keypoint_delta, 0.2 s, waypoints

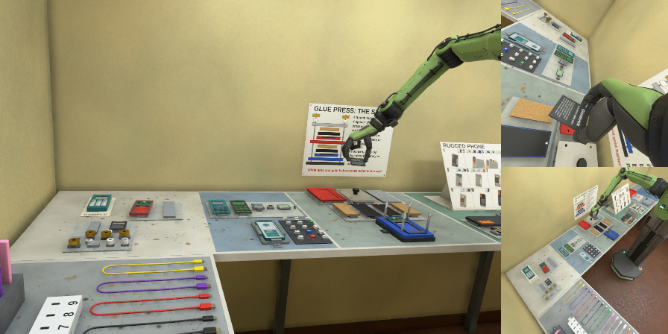R 440 280 1454, 0 100 5, -99 0 12, 50, tips 14 14 125, 23 79 125, 6 79 125, -10 43 57. Base. Camera 478, 2 23 97, 100 -7 0

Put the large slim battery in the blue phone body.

R534528470486500509515501500t500508500i500496499m500496499r500500500 B500500500
